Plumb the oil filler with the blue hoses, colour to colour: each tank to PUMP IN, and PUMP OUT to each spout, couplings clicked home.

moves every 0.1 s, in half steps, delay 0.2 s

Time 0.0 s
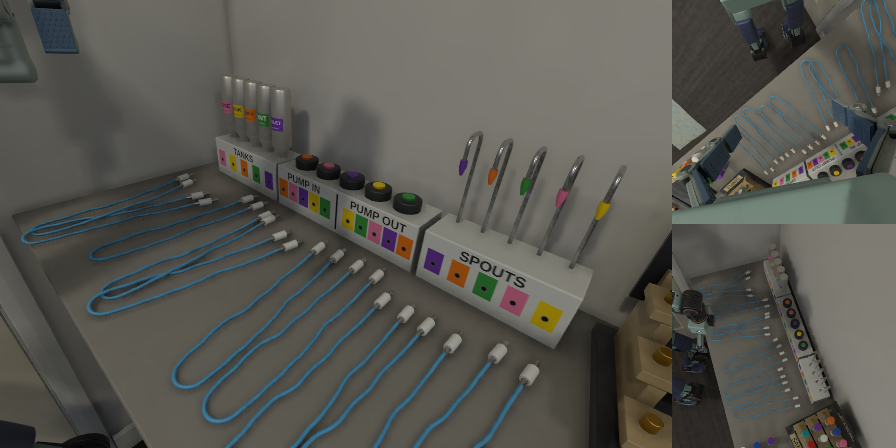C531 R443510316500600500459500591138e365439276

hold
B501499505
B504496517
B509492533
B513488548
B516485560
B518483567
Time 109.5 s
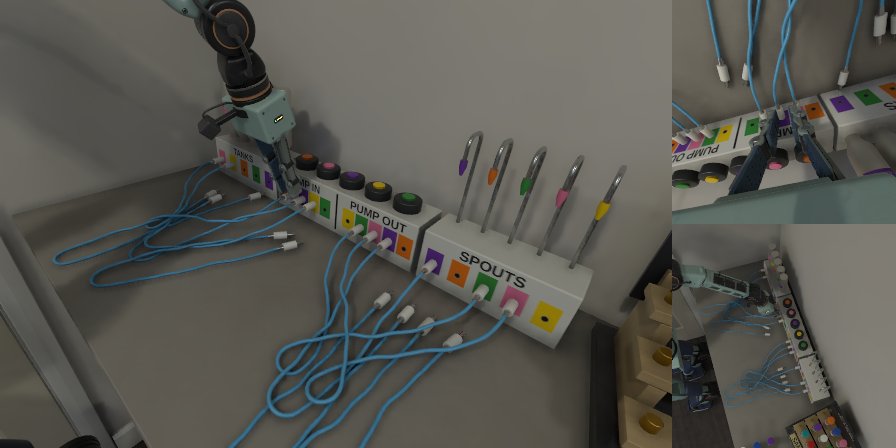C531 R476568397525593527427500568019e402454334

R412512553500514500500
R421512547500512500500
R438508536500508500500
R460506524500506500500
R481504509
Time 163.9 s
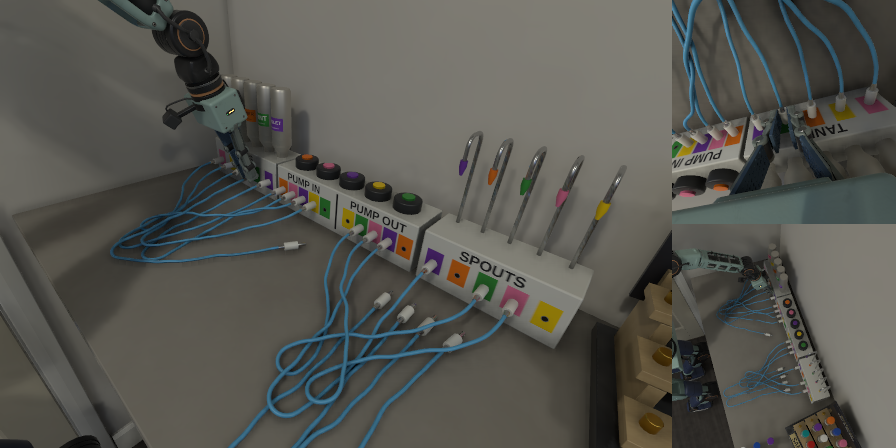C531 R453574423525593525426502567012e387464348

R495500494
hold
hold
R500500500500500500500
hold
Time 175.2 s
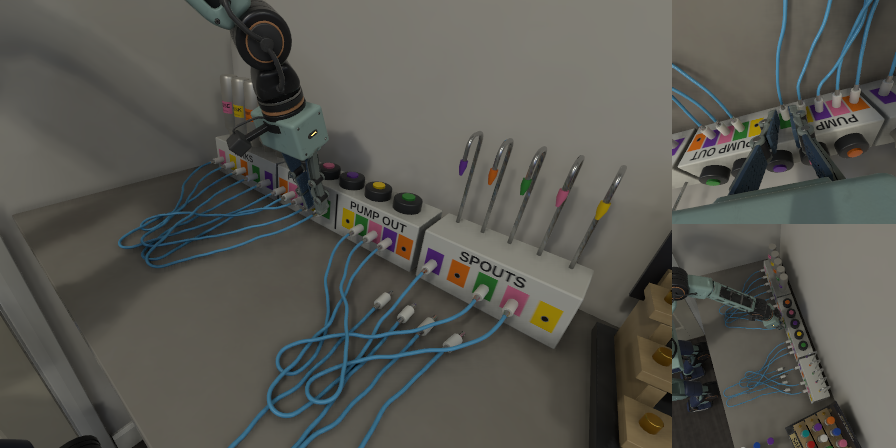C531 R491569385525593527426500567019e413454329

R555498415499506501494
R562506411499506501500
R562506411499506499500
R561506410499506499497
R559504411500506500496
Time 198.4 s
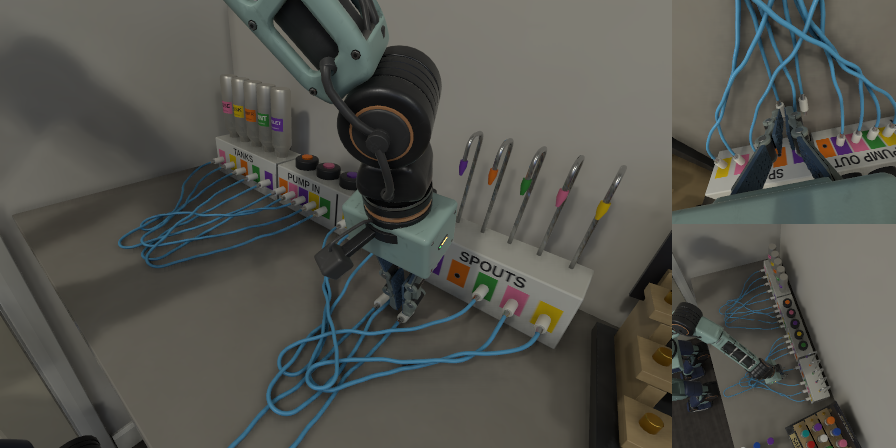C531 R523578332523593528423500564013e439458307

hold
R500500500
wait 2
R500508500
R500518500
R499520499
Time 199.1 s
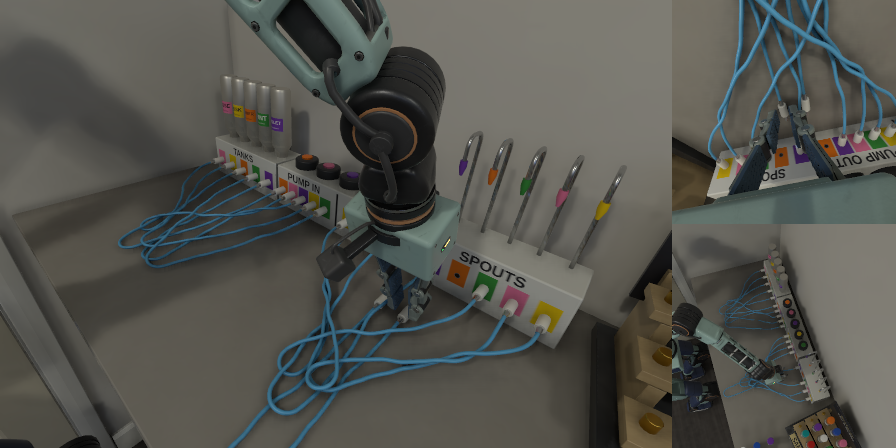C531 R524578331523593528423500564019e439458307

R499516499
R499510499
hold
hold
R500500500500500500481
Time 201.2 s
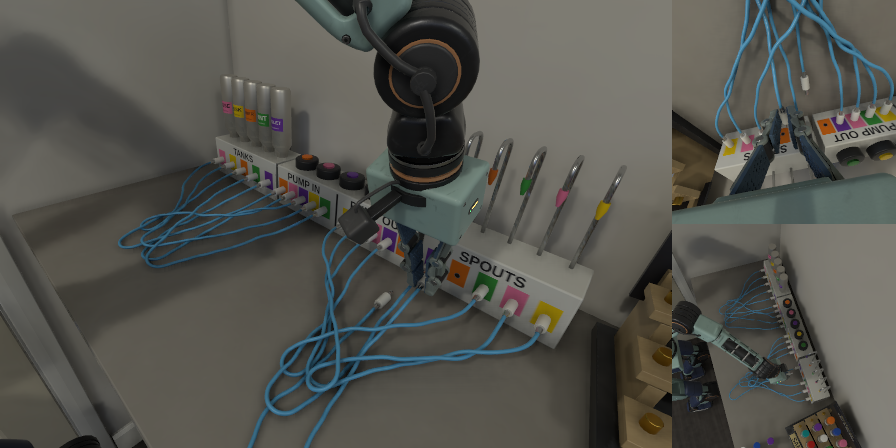C531 R531569334524593527424500565012e439458309

R511524509501502499500
R503516503
hold
hold
hold
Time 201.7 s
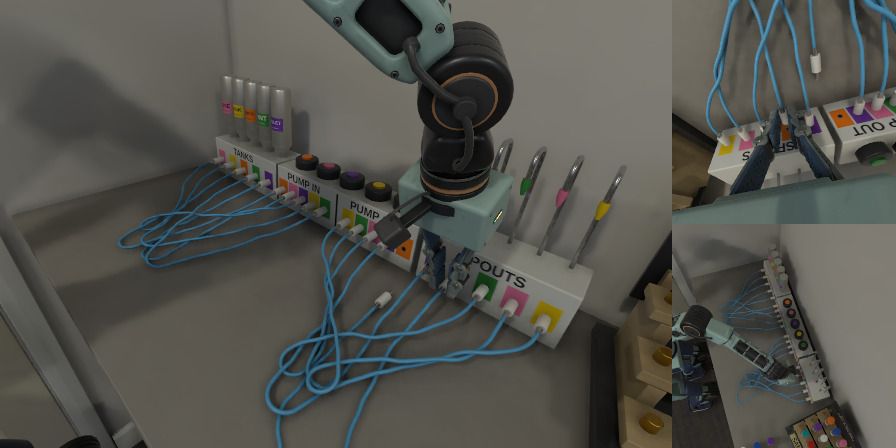C531 R538574337525593527426500567012e445465312

R503500503
R507500507
R508500509
R508500509
R508500509
R510500510
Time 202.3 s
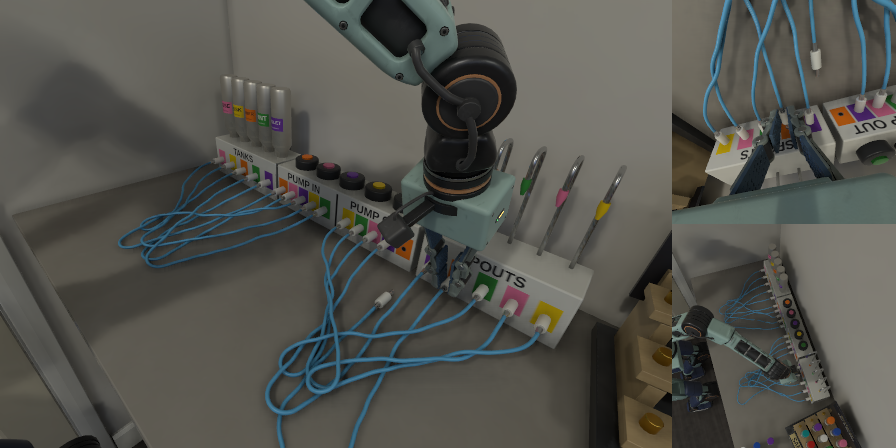C531 R539574339524593526426500567012e446466313

hold
hold
hold
R510498510
R515498516503500497500
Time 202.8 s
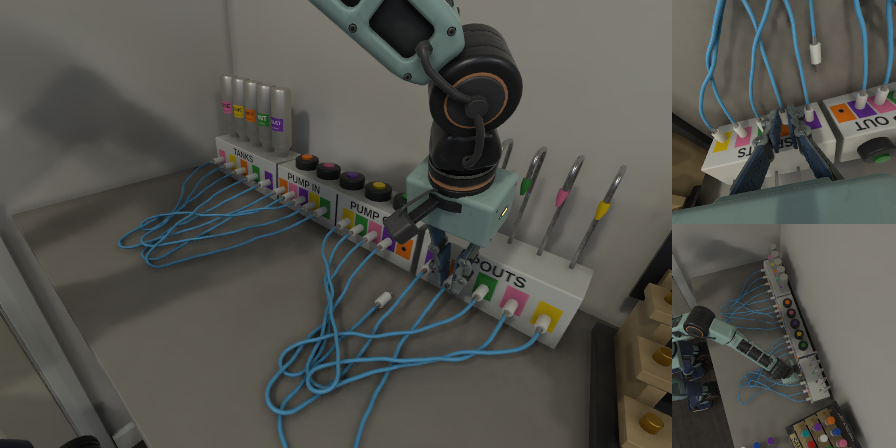C531 R540574340524593526426500567012e447467313

R519496523504500493500
R523494528506500492500e501506507
R525492529507500493500
R525490529
R525490529506500492500
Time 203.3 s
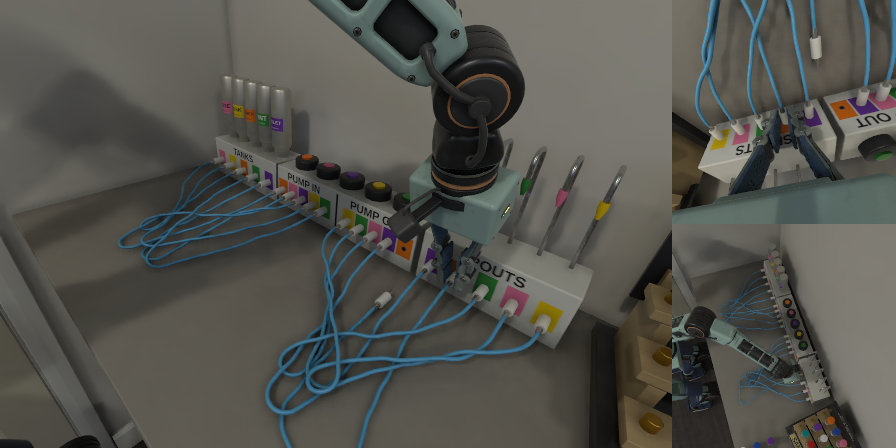C531 R542574341524593527426500567012e448468314

R523492528
R510494513503500494500
R499498499500500497500
R496500496
R494500497500500500500
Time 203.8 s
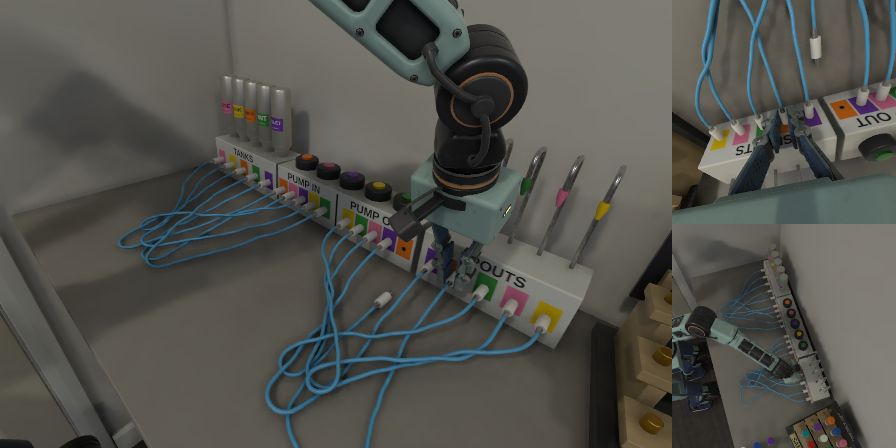C531 R542574341524593526426500567012e448469315

hold
hold
R500498500500500500500
hold
R499498499
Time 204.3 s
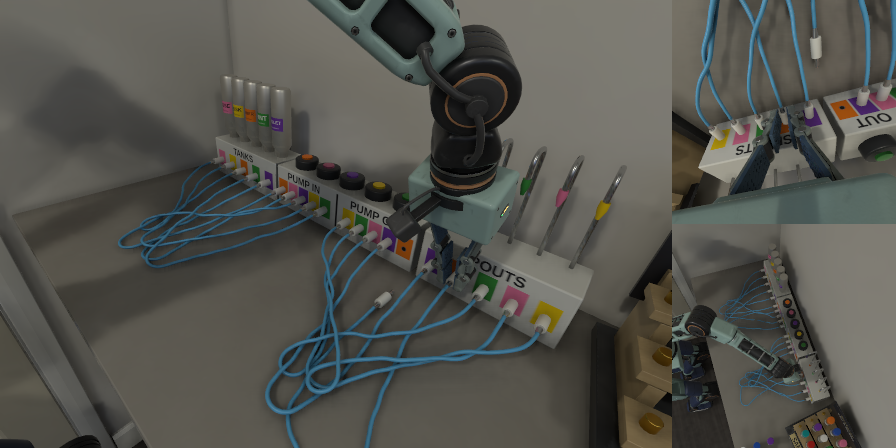C531 R542574341525593526426501567012e447468315

hold
R500500500
hold
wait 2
R500500500500500500510
R500500500500500500507
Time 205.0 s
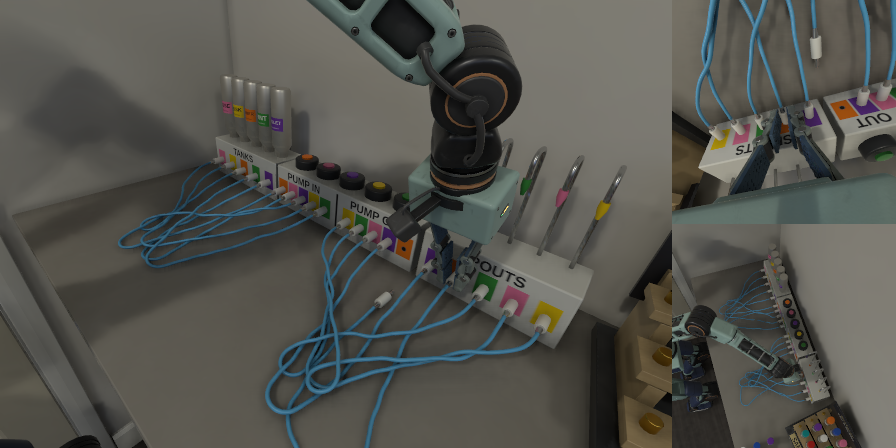C531 R542574341525593526426501567012e447468315

hold
hold
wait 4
R499500499
hold
hold
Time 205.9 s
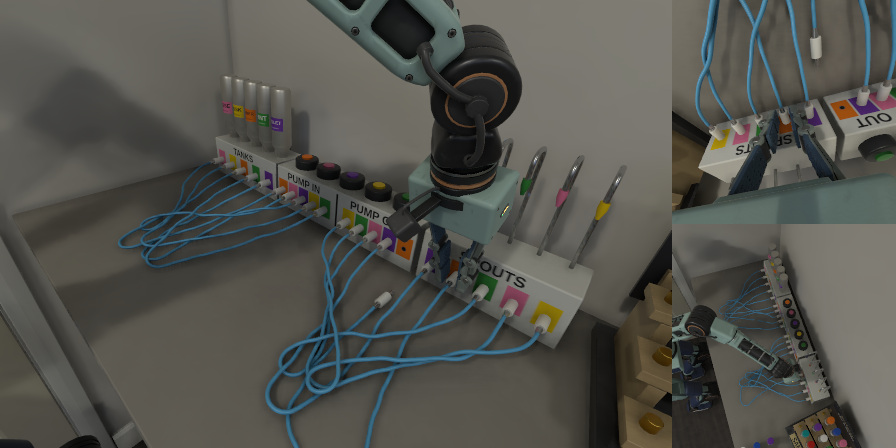C531 R542574341525593526426501567020e447468315

R499498499
R496486496
R489472491500498500500
R471466486
R451470483
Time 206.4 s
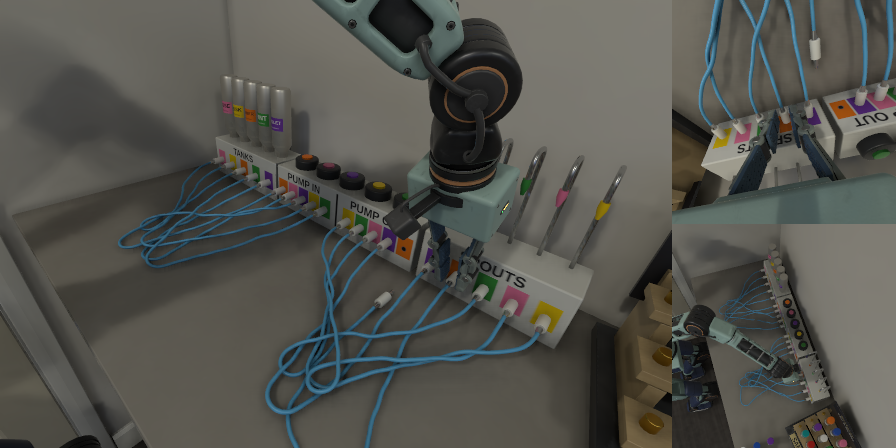C531 R541572340525593526426501567019e446467314

R430486484
R417502482
R416508483
R424508484
R444506490
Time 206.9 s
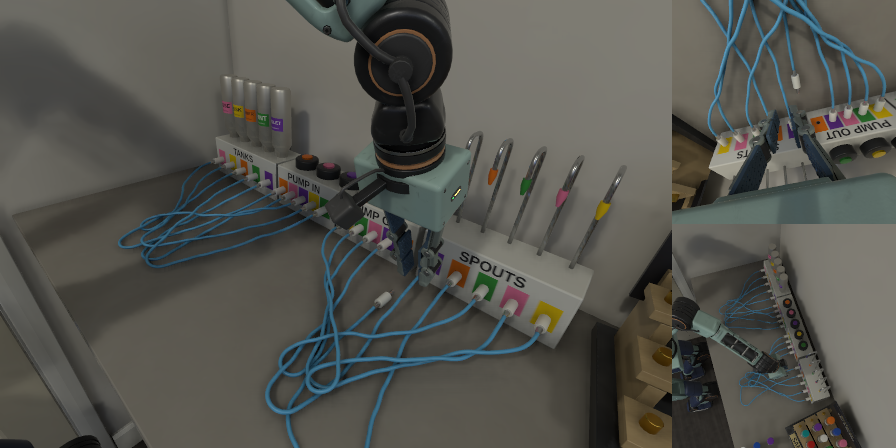C531 R524568336525593527426501567019e435456310

R465506495
R483504497
hold
hold
hold
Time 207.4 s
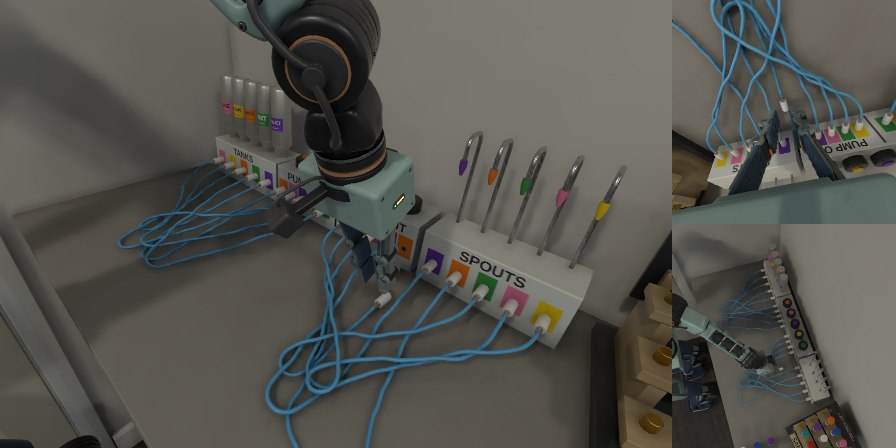C531 R513569334525593527425501567020e427450306

R503510503
R505522506
R510534510
R512542513
R512540513
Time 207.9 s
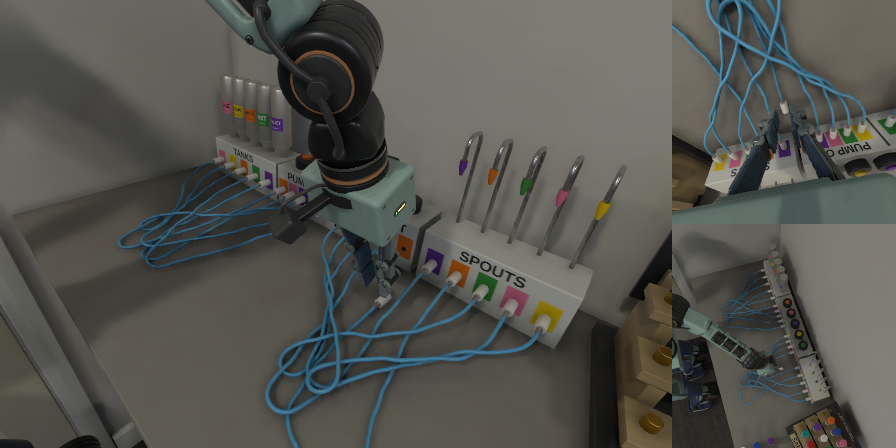C531 R514572335525593527425501567020e428451307

R508532509501500501500
R505524506
R505520506
hold
R500502500
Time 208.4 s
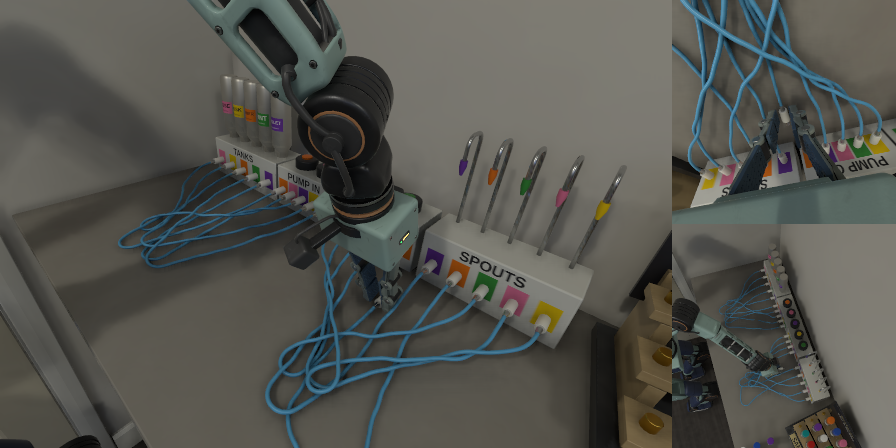C531 R516581338524593527425500566020e435456309

hold
R500500500500500500481
hold
hold
hold
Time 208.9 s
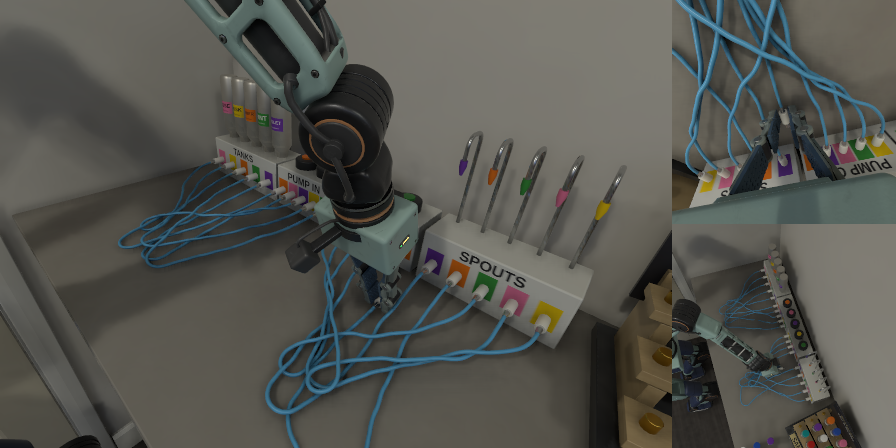C531 R516582338524593527425500567016e436457309

hold
hold
hold
hold
R500484500
R499466499
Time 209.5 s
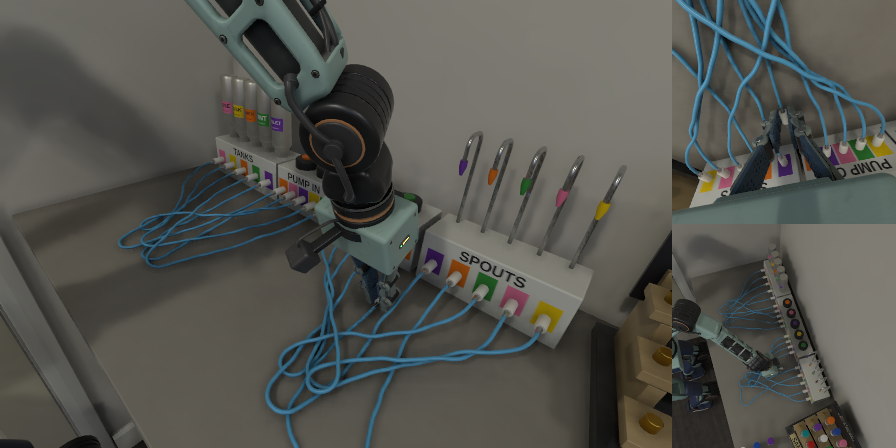C531 R516582338524593527425500567012e436457309

R497446500
R500438508
R509450538e477494525
R518472566e495512541
R519502570e510522540
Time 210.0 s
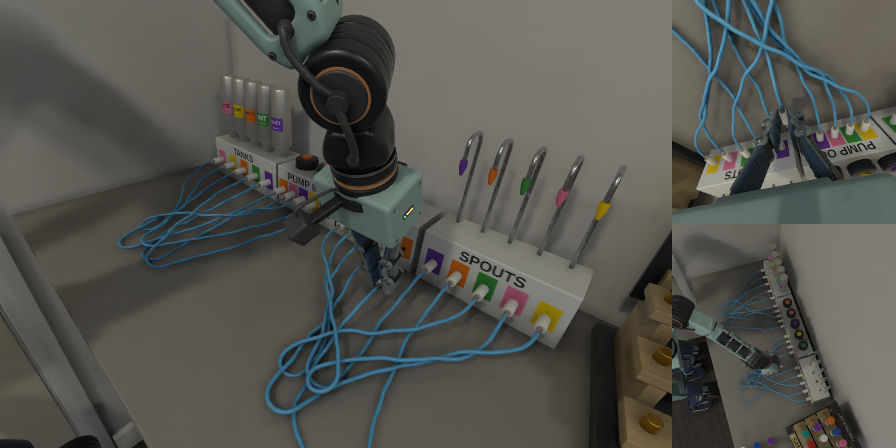C531 R516572338524593527425500567012e431453309

R515518554
R510526531
R507526513
R503516503
hold
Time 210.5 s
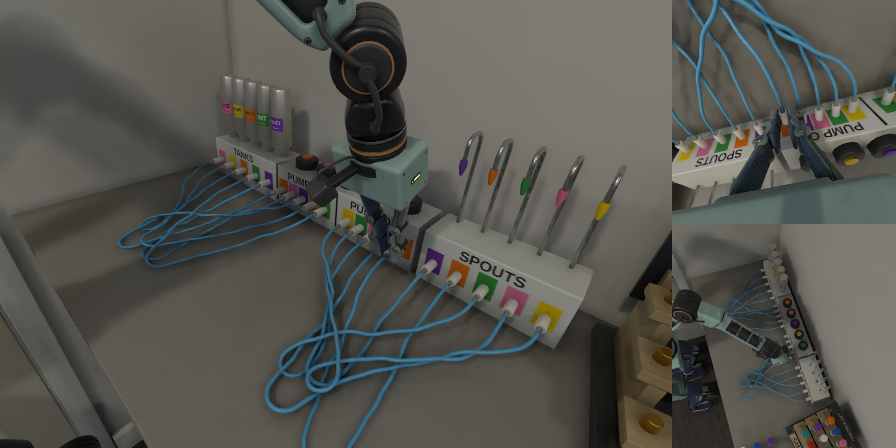C531 R521572353524593526425500567012e433458318

hold
hold
R504498502
R508498506497500500500
R510500507
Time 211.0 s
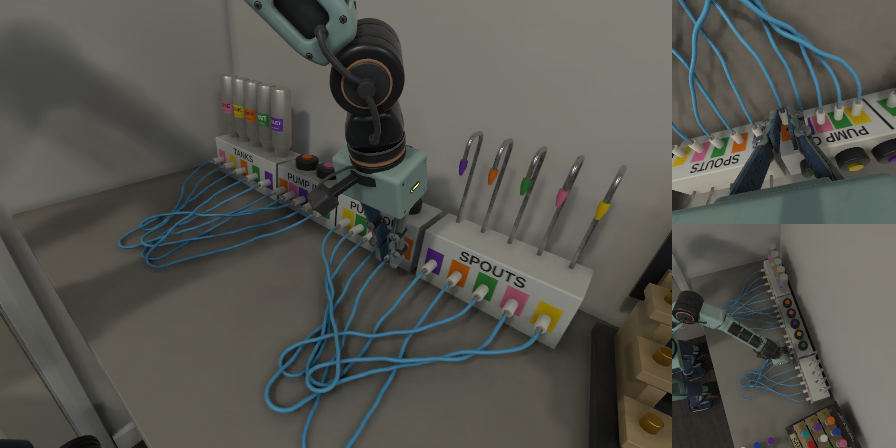C531 R521574353524593527425500567012e434459318

R508502509
R508500509
R508500509
R508500509501502499500
hold
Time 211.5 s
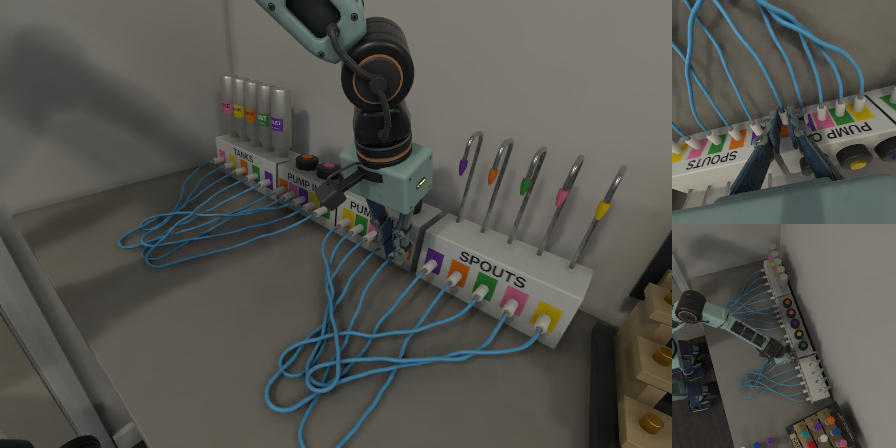C531 R523574355523594525425501566012e435460320

hold
R512498513503500497500
R519496520504500496500
R523496528506500495500
R525494529507500493500
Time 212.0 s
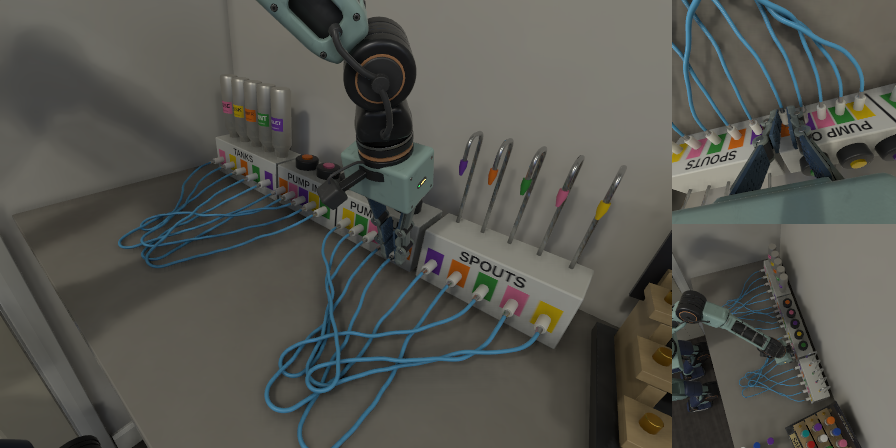C531 R524574356524594526426500567012e435461320

R527492532509502492500
R530492535
R527492532507500490500
R522492526
R511494512504500493500
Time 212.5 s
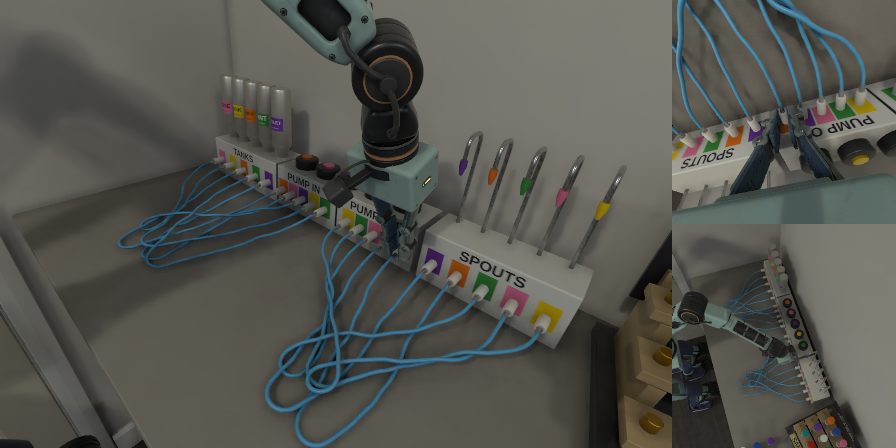C531 R525574357523594526426500567012e437462321

R497498497499500499500
R495498494
hold
hold
R499498499500500500500
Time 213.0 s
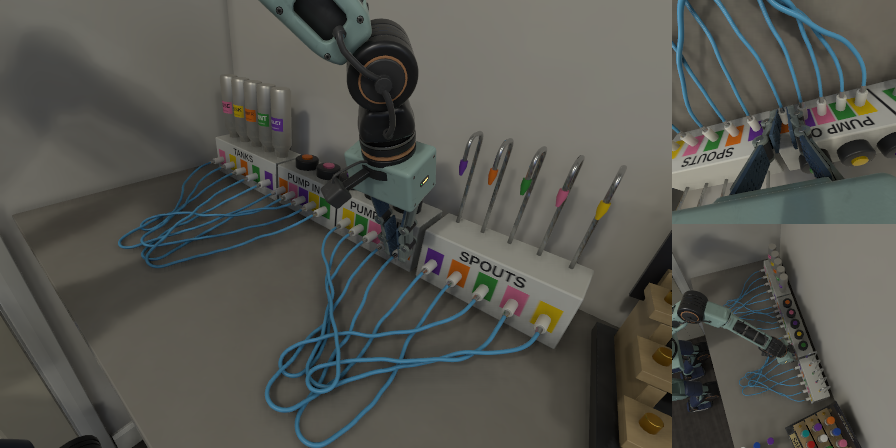C531 R525574357525593526426501567012e436461321

hold
hold
hold
R500500500
hold
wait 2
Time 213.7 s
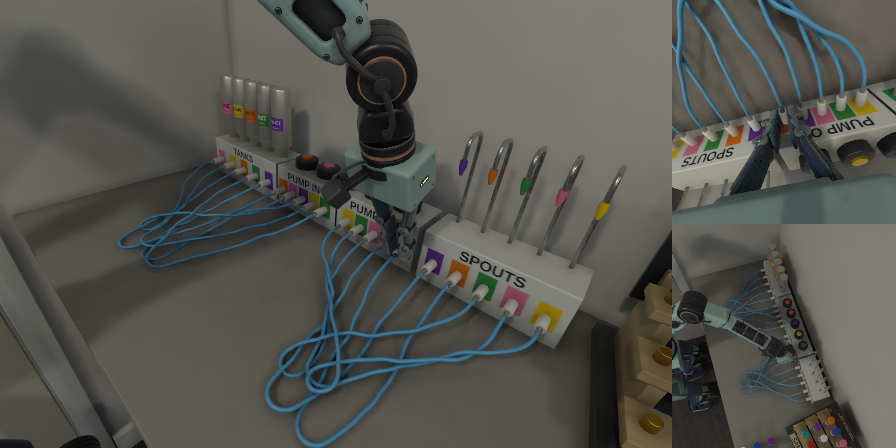C531 R525574357525593526426501567012e436461321

R499500499500500500510
R499500499500500500507
hold
hold
hold
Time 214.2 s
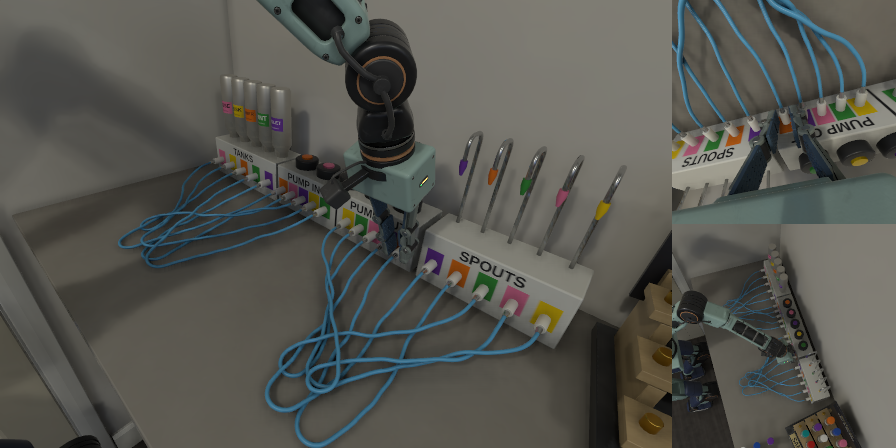C531 R525574357525593526426501567019e436461320

hold
R495484494
R486466485499500501503
R479446478
R475434471500500500511
R466428461
R459426454500500500513
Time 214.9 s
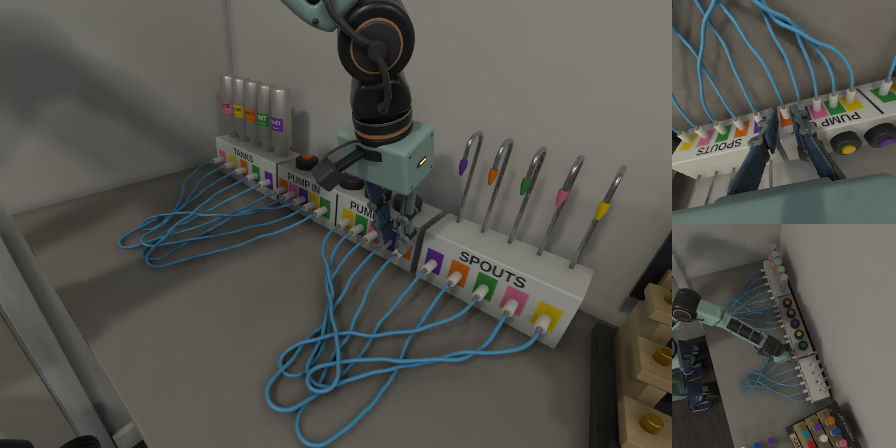C531 R521565353525593526426501567024e431457318

R459428454
R463434455499498501507
R470450465
R479468478500500503500
R492486491
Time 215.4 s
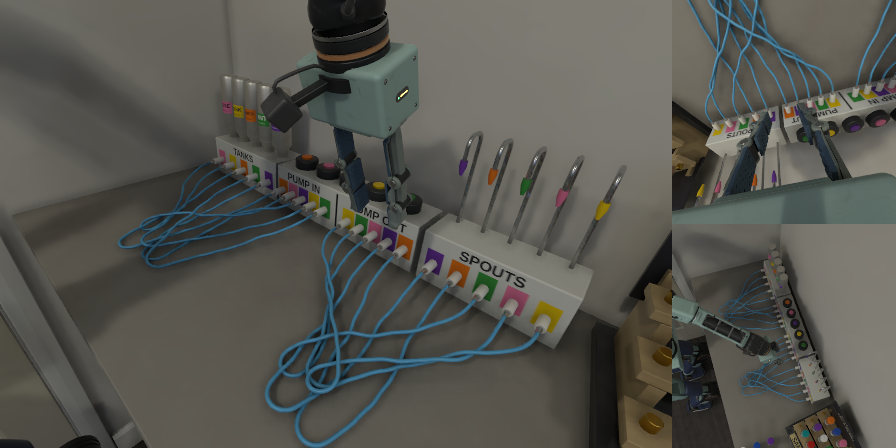C531 R511547341525593526426501567045e417446306

hold
hold
R500500500
hold
hold
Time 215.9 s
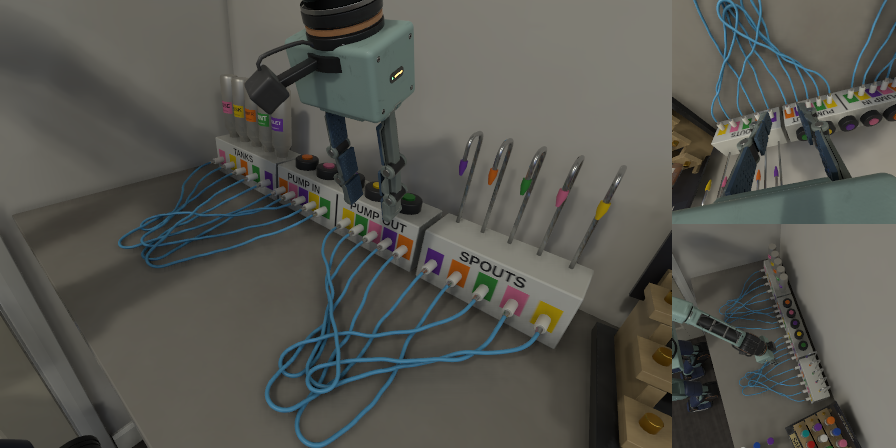C531 R509544340524593526426500567046e413444304

hold
hold
hold
hold
hold
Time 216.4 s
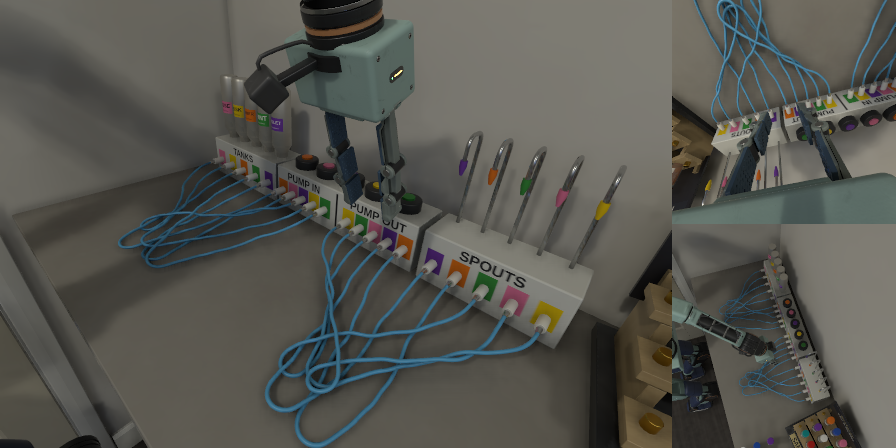C531 R509544339524593526426500567046e413444304

hold
hold
hold
hold
hold
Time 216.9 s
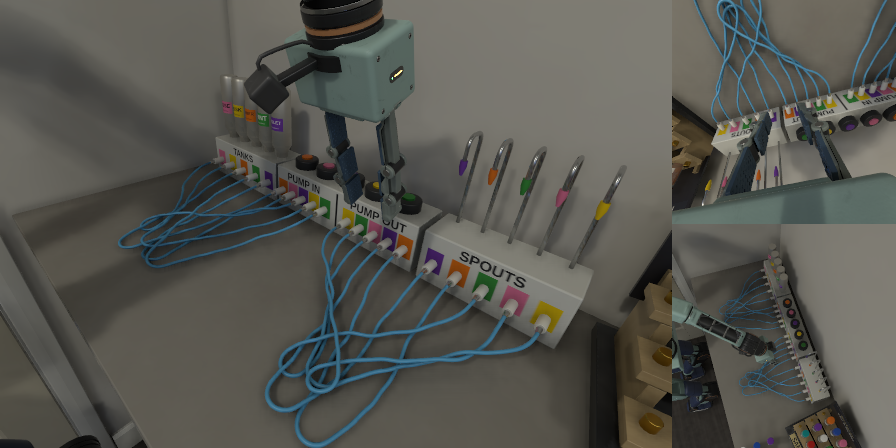C531 R509544339524593526426500567046e413444304

done
